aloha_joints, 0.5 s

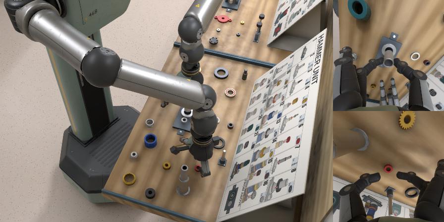R joints 96 8 -124 62 -63 20 -3, 639 -100 829, -1 0 -100, -87 50 1, 33, tips 0 -26 129, 23 103 129, 0 25 131, -23 103 129. L joints 103 17 -112 107 -69 6 38, 467 45 889, 0 -1 -100, 77 64 -1, 19, tips 0 19 144, 23 -86 142, 0 -17 146, -23 -86 142. Torso joints 718. Camera 1014 -663 1945, -42 46 -78, 74 67 0
[1.793, 0.299, -1.953, 1.865, -1.197, 0.111, 0.671, 0.15, 0.000, 0.019, 0.144, 0.023, -0.086, 0.142, 0.000, -0.017, 0.146, -0.023, -0.086, 0.142, 1.667, 0.133, -2.162, 1.080, -1.092, 0.349, -0.044, 0.26, 0.000, -0.026, 0.129, 0.023, 0.103, 0.129, 0.000, 0.025, 0.131, -0.023, 0.103, 0.129, 0.718]

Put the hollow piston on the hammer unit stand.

[1.737, 0.304, -1.978, 1.835, -1.161, 0.078, 0.635, 0.03, 0.000, 0.007, 0.139, 0.023, -0.086, 0.142, 0.000, 0.001, 0.139, -0.023, -0.086, 0.142, 1.667, 0.133, -2.161, 1.080, -1.092, 0.349, -0.044, 0.26, 0.000, -0.026, 0.129, 0.023, 0.102, 0.129, 0.000, 0.025, 0.130, -0.023, 0.102, 0.129, 0.718]
